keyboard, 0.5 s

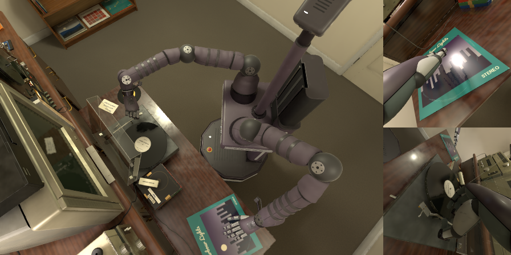R -381 1140 565, -32 93 -20, 53 0 -85, 15, tips 15 20 122, 16 65 123, 6 35 80, -9 32 70, -23 32 62. L 275 1254 -35, 8 100 4, 90 -9 42, 32, tips 61 -118 82, 27 -159 110, 4 -171 116, -18 -162 111, -42 -136 96. Camera 1297, -1 92 39, 100 1 0

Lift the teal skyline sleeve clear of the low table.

R> x1 L> f41 w1
